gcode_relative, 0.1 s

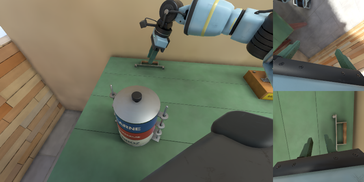R 629 -350 115, 17 24 -96, 88 -48 4, 37. L 327 376 288, 0 0 -100, 0 100 0, 110. Base. Head -29 47. Camera 211 -39 438, 59 -33 -74, -49 -87 0

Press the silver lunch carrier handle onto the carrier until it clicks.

T1 G91 G1 X14.2 Y-11.4 Z-9.4 A1.1 B0.2 C-2.3 S36.5
